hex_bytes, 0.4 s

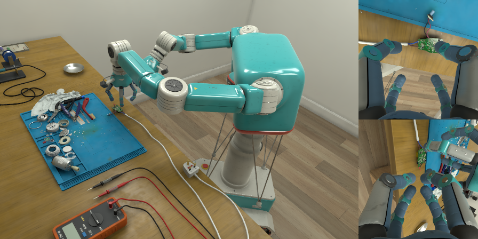R -121 627 1017, -51 73 -44, -85 -48 19, 15, tips 0 -14 123, 14 0 123, 0 14 123, -14 0 123. L -178 660 945, 0 100 1, -99 0 -15, 64, tips 0 39 123, 39 0 123, 0 -38 123, -39 0 123. Camera 733, 6 62 78, 100 -9 0

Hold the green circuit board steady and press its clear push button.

800800800800800800E1B8008008008008008008008008008008008008098197FF8028008388A28007CA8017C78007FF80082E8018318007FF
